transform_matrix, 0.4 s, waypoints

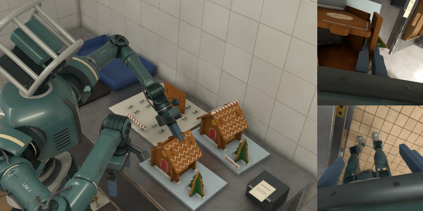R 336 -108 1170, 0 0 -100, 0 -100 0, 110. L 448 266 1033, 60 -38 -70, 60 -37 71, 8. Base. Camera 634 -852 2061, -19 77 -61, 97 26 2
right matrix: 1.000 -0.001 0.000 0.336 -0.001 -1.000 0.003 -0.108 0.000 -0.003 -1.000 1.170; gripper: 0.110
left matrix: 0.532 0.596 0.601 0.448 0.847 -0.371 -0.381 0.266 -0.004 0.712 -0.702 1.033; gripper: 0.008
base: 0.000 0.000 0.000

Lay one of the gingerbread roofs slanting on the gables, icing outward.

left matrix: 0.532 0.596 0.602 0.446 0.847 -0.370 -0.382 0.267 -0.005 0.713 -0.702 1.032
